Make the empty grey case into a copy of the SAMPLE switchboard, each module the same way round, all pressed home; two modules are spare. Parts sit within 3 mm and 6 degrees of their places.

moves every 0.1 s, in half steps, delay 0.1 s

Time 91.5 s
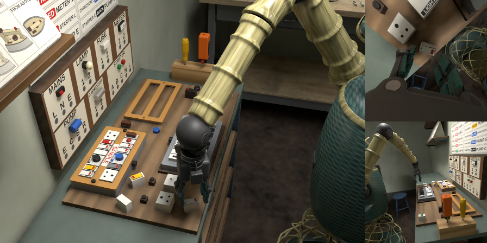C538 R508717441500600500598500521056e574590513

R502524499
R502532499500502500500e489510493
R502530499e481516505
R500524500e478516515
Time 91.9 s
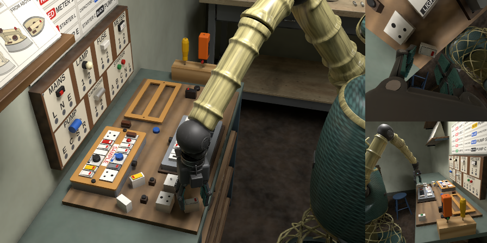C538 R508722441500600500598500521056e573591512

R500516500e480514514
R500510500e488508509
Re496502501
hold
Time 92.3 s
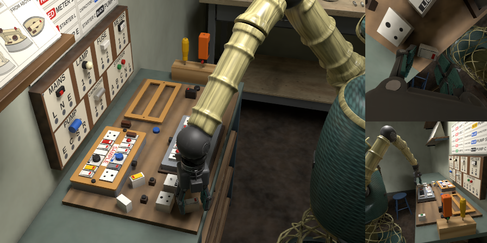C538 R508726441500600500598500520056e569594514

R500500500500500500474
hold
hold
hold
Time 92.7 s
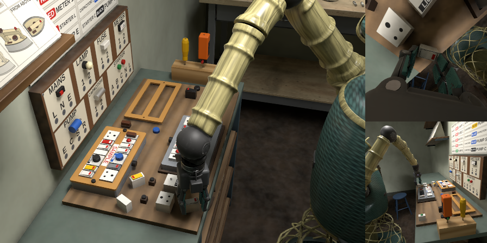C538 R508726441500600500598500520043e569594514

hold
hold
R500490500
R501478504501496502500
R502460512501486502500e510488533
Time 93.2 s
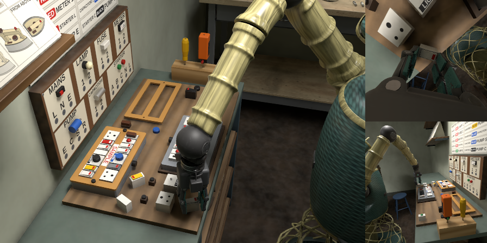C538 R508724441500600500598500521043e569594514

R504446522500474500500
R505438537499458498500
R507440548500446500500
R508452557500436500500e499506601
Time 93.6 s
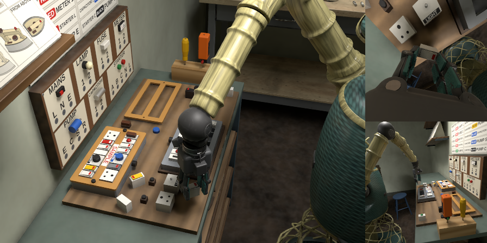C538 R509713447500600500590500544043e572591525

R510470560502432499500e490518604
R506488562502430499500e488526599
R508496561502428499500e488530594
R510498560500428500500e489532592
